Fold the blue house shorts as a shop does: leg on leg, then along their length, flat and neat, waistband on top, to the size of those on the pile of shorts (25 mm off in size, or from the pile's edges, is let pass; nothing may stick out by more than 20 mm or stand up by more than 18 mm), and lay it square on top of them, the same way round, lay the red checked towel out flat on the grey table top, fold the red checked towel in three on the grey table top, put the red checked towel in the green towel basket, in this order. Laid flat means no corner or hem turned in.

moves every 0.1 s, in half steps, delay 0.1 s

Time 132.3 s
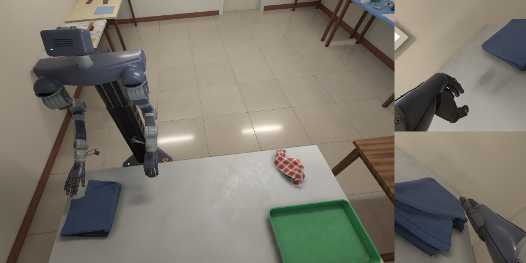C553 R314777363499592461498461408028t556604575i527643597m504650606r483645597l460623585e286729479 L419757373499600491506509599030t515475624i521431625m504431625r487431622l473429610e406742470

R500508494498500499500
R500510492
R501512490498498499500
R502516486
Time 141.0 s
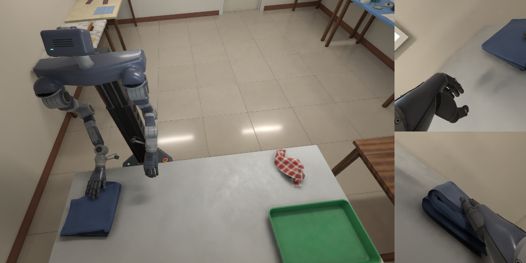C553 R337793364500589454501454411029t556604575i527643597m504653603r482645598l460623585e298734475 L419757373499600491506509599030t515475624i521431625m504431625r487431622l473429610e406742470

R504492499r500502497l500501498
R513496499r500503497l500500499
R525498501
R535498502r500503497l500499501
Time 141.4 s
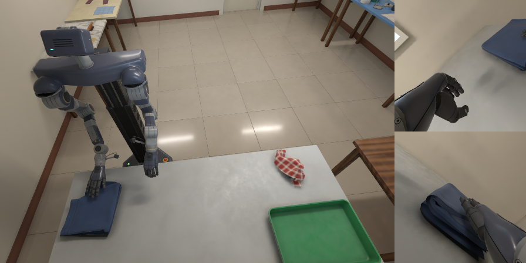C553 R339791364500589454501454411029t556604575i526643597m504653602r482644599l460623584e299735474 L419757373499600491506509599030t515475624i521431625m504431625r487431622l473429610e406742470

R541498501r500502497
R546498501e510512478
R549500502
R549500502r500501498
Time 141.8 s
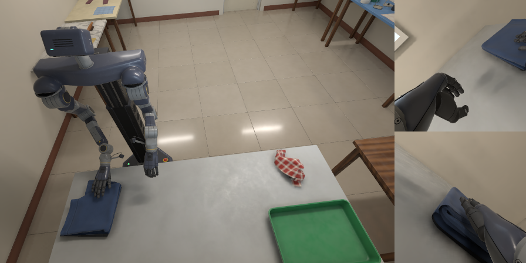C553 R349791364500589454501454411029t556604575i526643597m504653602r483644599l460623585e300738469 L419757373499600491506509599030t515475624i521431625m504431625r487431622l473429610e406742470

R545498503r500501498
R539498503r500502497
R530500503r500502497
R520502502
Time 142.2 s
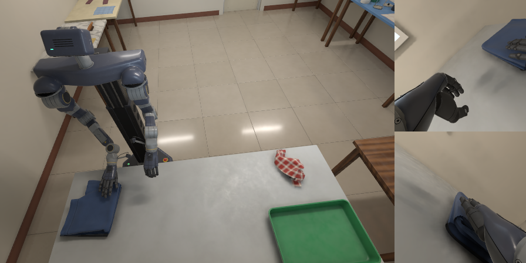C553 R358791364500589454501454411029t556604575i526643597m504653602r483643601l460623585e300741462 L420757373499600491506509599030t515476624i521431625m504431625r487431622l473429610e406742470

R514504502
R510512501
R506520502
R503526503
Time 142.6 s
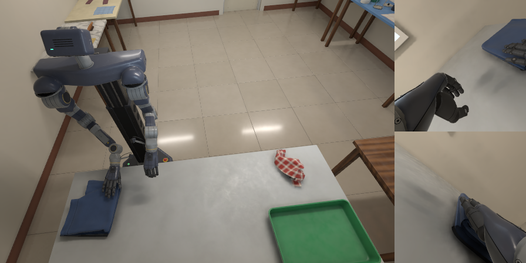C553 R361793364500589454501454411029t556604575i526643597m504653602r483642601l460623585e300742459 L420757373499600491506509599030t515475624i521431625m504431625r487431622l473429610e406742470

R503528503
R501526502
R500522500
R499514502r499503496
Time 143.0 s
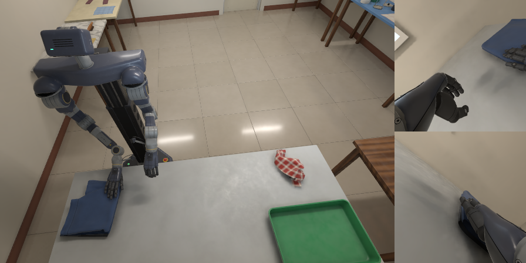C553 R362799364500589454501454411030t556604575i527644596m504653602r483643600l460623585e300743456 L420757373499600491506509599030t515475624i521431625m504431625r487431622l473429610e406742470

Rr499503496
Rr499503496
Ri500499502m500499501
Rm500499502r499502496
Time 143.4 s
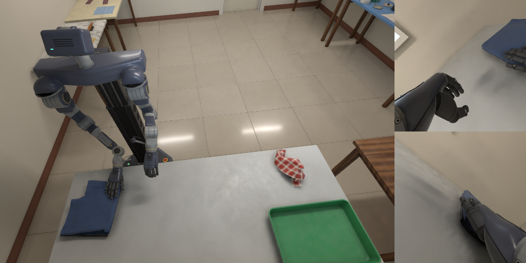C553 R362799364500588453501453412031t556604575i527645595m504654601r482645597l460623585e300743456 L420757373499600491506509599030t515475624i521431625m504431625r487431622l473429610e406742470

Ri500498503r499502495l500500501
Rm500498503r499502495
Ri500497503r499503493
Rm500499501r499504492
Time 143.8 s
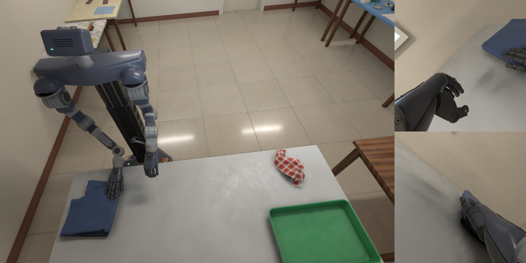C553 R362799364500588453501453412030t556604575i527644596m504654601r482647595l460623585e300743456 L420757373499600491506509599030t515475624i521431625m504431625r487431622l473429610e406742470

Rr500502496l500500499
Rm500498501r500498503l500501499
Rm500497502r501498504l500499500
Ri500497503r500497505
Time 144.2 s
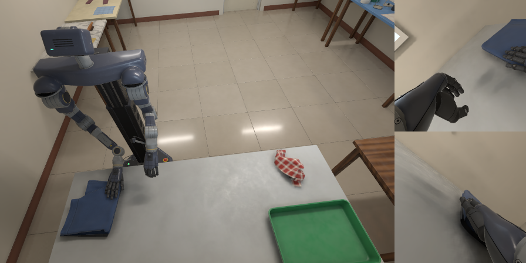C553 R362799364500588453501453412030t556604575i527644596m504654601r482647594l460624584e300743456 L420757373499600491506509599030t515475624i521431625m504431625r487431622l473429610e406742470

Rr500497504l500498502
Rm500498503
R498500501i500497503
R499488502
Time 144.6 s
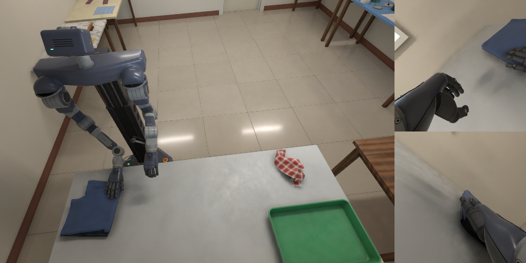C553 R362799364500588453501453412029t556604575i527643596m505653602r482645597l460623585e300743456 L420757373499600491506509599030t515475624i521431625m504431625r487431622l473429610e406742470

R499476504i500497503r501499501
R498468501
R498466499i500501499m500501499l500500499
R500474500i500502498r500501500l500501499
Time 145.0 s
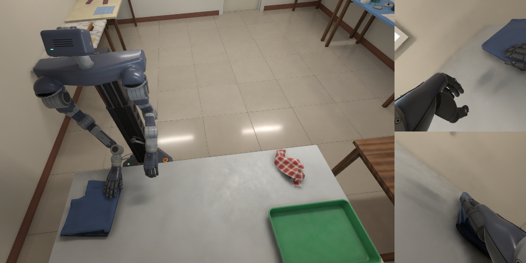C553 R362793364500589454501454411027t556604575i527641599m504652604r483644598l460622586e300742458 L420757373499600491506509599030t515475624i521431625m504431625r487431622l473429610e406742470

R499484498
R499492489i500502499m500501499
R498498477r500500499
R498500464r499501498
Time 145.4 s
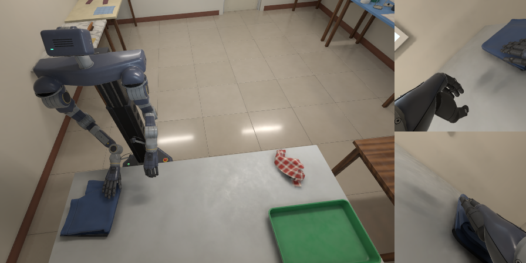C553 R362791361500589455501455411030t556604575i527644596m504653602r483645598l460623585e301742457 L420757373499600491506509599030t515475624i521431625m504431625r487431622l473429610e406742470

R497498453i500500499
R496498443i500501498r500501498
R495498436r500502497
R495498430i500501498r500502497
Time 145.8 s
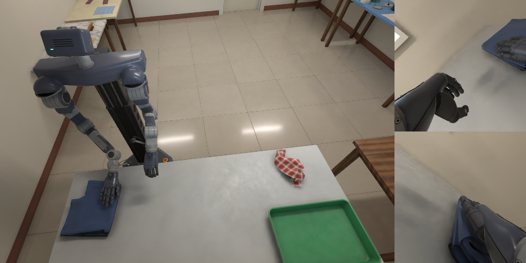C553 R361791349500589455501455411029t556604575i527642598m504653602r483643600l460623585e302744447 L420757373499600491506509599030t515475624i521431625m504431625r487431622l473429610e406742470

R495498430
R495498432
R495498438r500503497
R496496447
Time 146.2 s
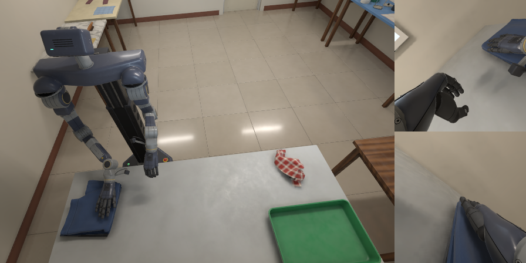C553 R360791333500589455501455411028t556604575i527641600m504653602r483643600l460623585e302745433 L420757373499600491506509599030t515476624i521431625m504431625r487431622l473429610e406742470

R498496458r500503497
R499498468r500502497
R499500481
R500506492
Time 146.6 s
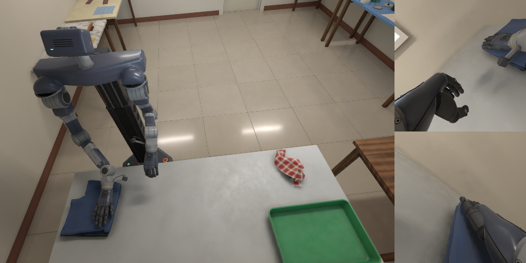C553 R360791325500589455501455411028t556604575i527641600m504653602r483644599l460623585e303744426 L420757373499600491506509599030t515475624i521431625m504431625r487431622l473429610e406742470

R501514498r500501498
R501526502r500501498
R505532504
R506532502
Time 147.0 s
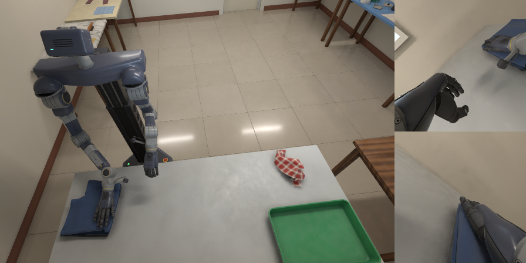C553 R361796325500589454501454411028t556604575i526641600m504653602r483643601l460623585e303744424 L419757373499600491506509599030t515475624i521431625m504431625r487431622l473429610e406742470

R504526501
R501516502i501503496r499503496
Ri501503496r499503496
Ri501502497m500499501r499503495l500499501
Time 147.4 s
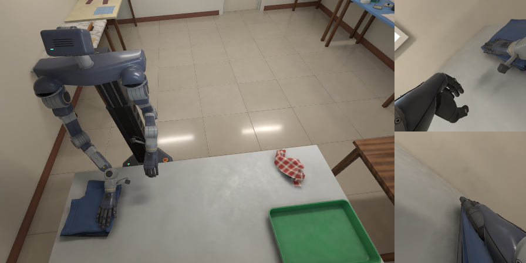C553 R361799325500588453500453412030t556604575i526644597m504654601r482644599l460624584e304744422 L419757373499600491506509599030t515475624i521431625m504431625r487431622l473429610e406742470

Ri502502496r499503495
R499508504t500500499i502502496r500503495
Ri502502495m500498502r500503495
Ri502503494r500503494
Ri502503493r499504493
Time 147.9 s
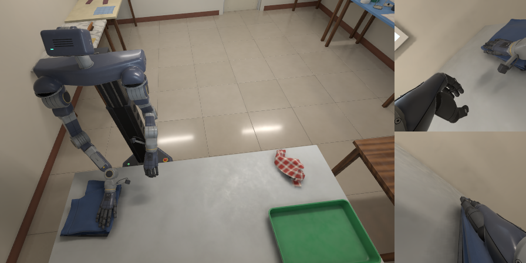C553 R361799325500589453500453411030t555604574i527645596m505654601r483646597l460623584e304744422 L419757373499600491506509599030t515475624i521431625m504431625r487431622l473429610e406742470

Ri502504492r499505491
Ri501503493r499505490l500499502
Rt501500501i499499502r499504493
Ri499497505m500499502r500499501l501498502
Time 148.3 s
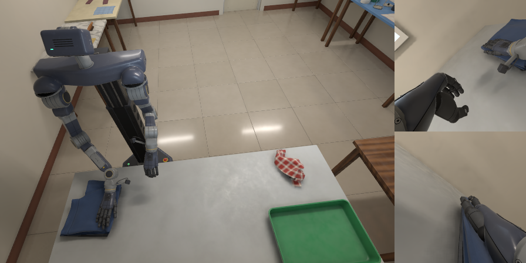C553 R361799325501589454500454411032t555604574i528649588m504653602r482650589l460624584e304744422 L420757373499600491506509599030t515475624i521431625m504431625r487431622l473429610e406742470

Ri499497506r500495508
Ri499497505m500498502
Ri499497504m500498502
R498496501i499497504
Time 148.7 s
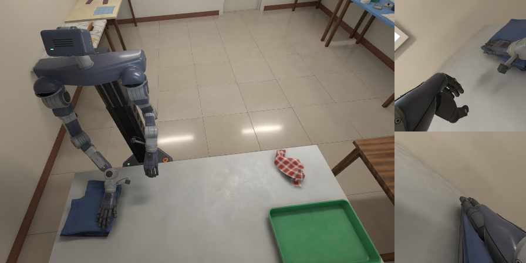C553 R361799325500589454501454411030t556604574i527645595m504653602r482646596l460623585e304744422 L420757373499600491506509599030t515475624i521431625m504431625r487431622l473429610e406742470

R497482503i499497503r501498501
R499466502t499500500r501499501
R499456502i500499501m501500500
R497456503502500501500i500501499m500501499l500501499
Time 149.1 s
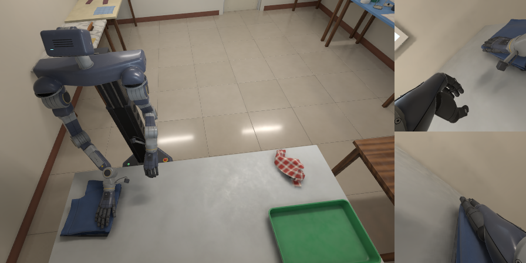C553 R361793325500589454501454411028t555604574i526642598m504652603r483645597l461622586e303744424 L420757373499600491506509599030t515475624i521431625m504431625r487431622l473429610e406742470

R495460505
R490462507502502501500m500501499l499501499
R484462512504502499500
R476462518504502499500
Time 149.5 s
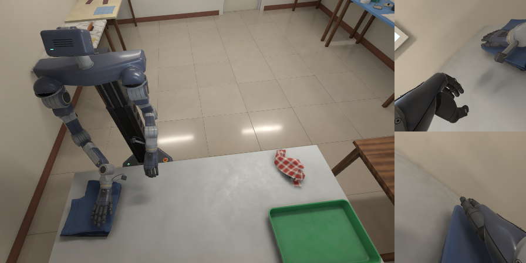C553 R359784327500590457500457410029t555604574i526643597m504653602r483645597l460623585e303745428 L420757373499600491506509599030t515475624i521431625m504431625r487431622l473429610e406742470

R468466524
R463470529502502501500
R460474530504502501500
R458480532
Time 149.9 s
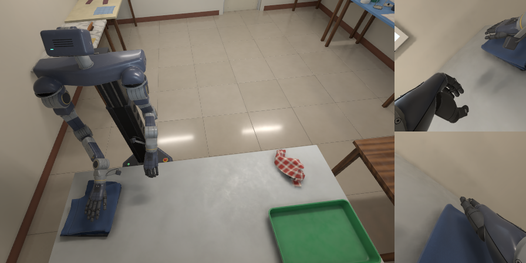C553 R351777333499591459499459409029t555604574i526643597m504653602r483645597l460623585e302745440 L419757373499600491506509599030t515475624i521431625m504431625r487431622l473429610e406742470

R458486532502502499500
R460492530502502499500
R463494527502502501500e515492550
R476498520
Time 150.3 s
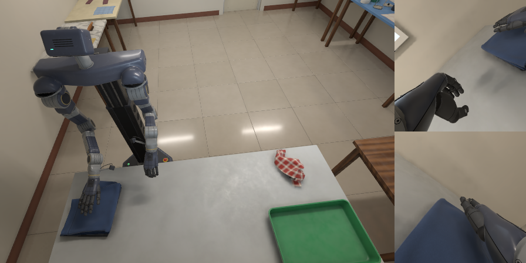C553 R342775339499592461498461408029t555604574i526643597m504653602r483645597l460623585e305744452 L419757373499600491506509599030t515475624i521431625m504431625r487431622l473429610e406742470

R490498507
hold
hold
R501502504
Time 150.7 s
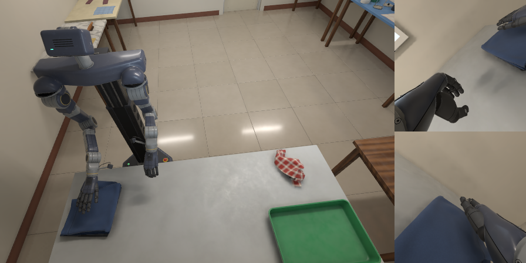C553 R341775340499592461497461408029t555604574i526643597m504653602r483645597l460623585e305743454 L420757373499600491506509599030t515475624i521431625m504431625r487431622l473429610e406742470

R506510516
R511520528
R513526533
R511528532
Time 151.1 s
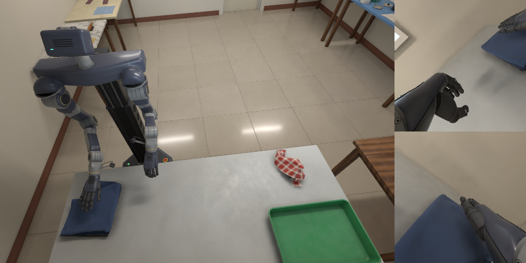C553 R343779345499592461497461408029t555604574i526643597m504653602r483645597l460623585e306742458 L419757373499600491506509599030t515475624i521431625m504431625r487431622l473429610e406742470

R511530534
R509530534
R508528529
R505528526
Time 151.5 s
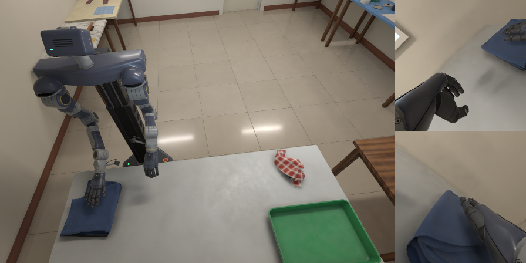C553 R345786351499592461497461408029t555604574i526643597m504653602r483645598l460623585e307740463 L419757373499600491506509599030t515475624i521431625m504431625r487431622l473429610e406742470

R502528521
R500528515
R495526509
R492526506
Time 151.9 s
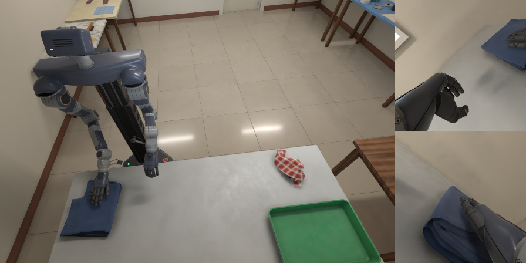C553 R346792355499592461497461408029t555604574i526643597m504653602r483645598l460623585e307740465 L420757373499600491506509599030t515475624i521431625m504431625r487431622l473429610e406742470

R486524504
R482520503
R480514503
R479506502
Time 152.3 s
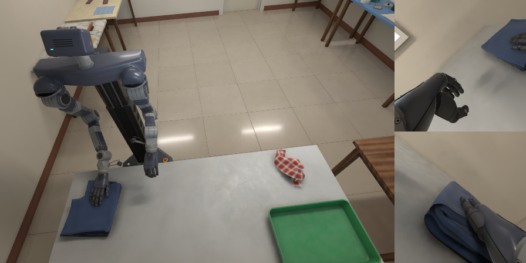C553 R342797355499592461498461408029t555604574i526643597m505653602r483645597l460623585e308739466 L420757373499600491506509599030t515475624i521431625m504431625r487431622l473429610e406742470

R472502502
R466500501
R461500499
R457502498
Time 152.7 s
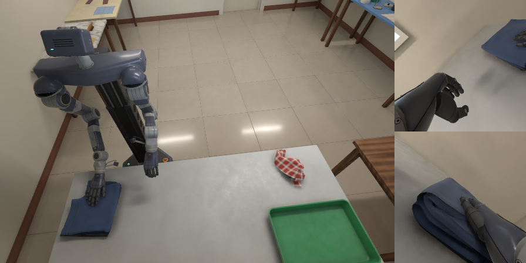C553 R335797355499592461498461408030t555604574i527643597m505654602r483645597l460623585e308738469 L420757373499600491506509599030t515475624i521431625m504431625r487431622l473429610e406742470

R455502497
R453500497m499499500r499500500
R454500499
R456502500
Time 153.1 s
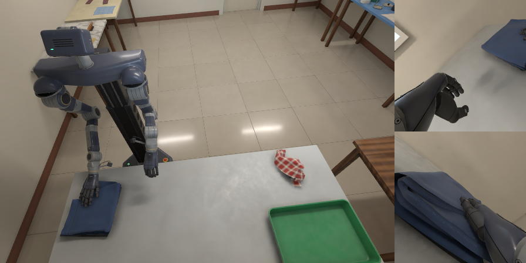C553 R325797354499592461498461408029t555604574i527643597m505653601r482645597l460623585e308737471 L420757373499600491506509599030t515475624i521431625m504431625r487431622l473429610e406742470

R459502499
R461502499
R463502500m499499501
R465502500i500500501m500500501
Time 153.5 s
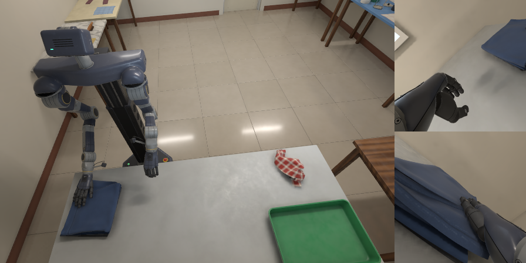C553 R317797354499592460498460408029t555604574i527644596m504653601r482645597l460623585e304737471 L419757373499600491506509599030t515475624i521431625m504431625r487431622l473429610e406742470

R465502500
R466502501
R468500501i500499501
R468500501
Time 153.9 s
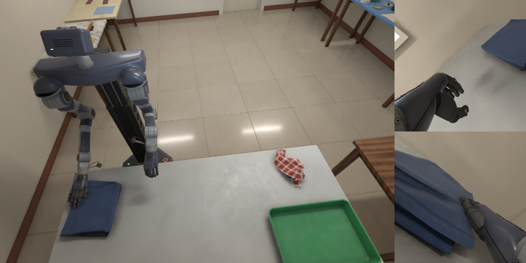C553 R309798354499592461498461408030t555604574i527644597m505654601r482645597l460623585e298737471 L419757373499600491506509599030t515475624i521431625m504431625r487431622l473429610e406742470

R469500499
R469500499
R468498501i500499500
R470498502
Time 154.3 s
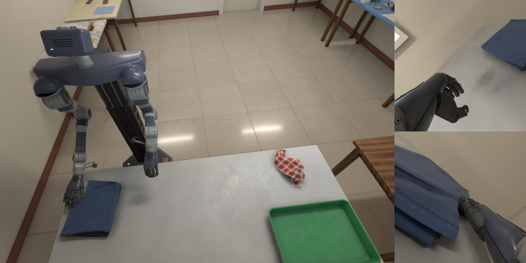C553 R302798354499592461498461408030t555604574i527644597m504653602r482645597l460623585e292736471 L419757373499600491506509599030t515475624i521431625m504431625r487431622l473429610e406742470

R474498503i499499500
R479498502i499500500
R484494499i500501500
R487492501
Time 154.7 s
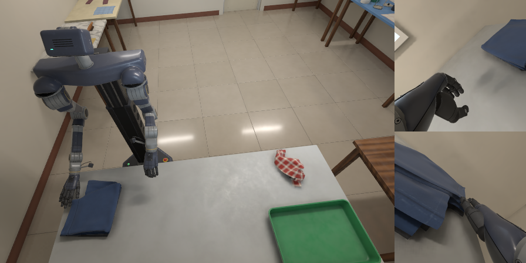C553 R297797354499592461498461408029t555604574i526643597m504653602r482645597l460623585e288735471 L419757373499600491506509599030t515475624i521431625m504431625r487431622l473429610e406742470

R491488502
R492482500
R495476496
R495472496
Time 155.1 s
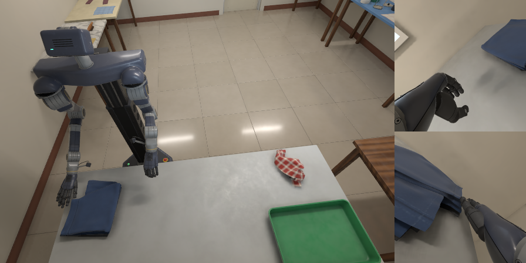C553 R295793353499592461497461408030t555604574i527644597m504653602r482645597l460623585e284734471 L419757373499600491506509599030t515475624i521431625m504431625r487431622l473429610e406742470

R496470499
R498470499
R499472498
R499474498
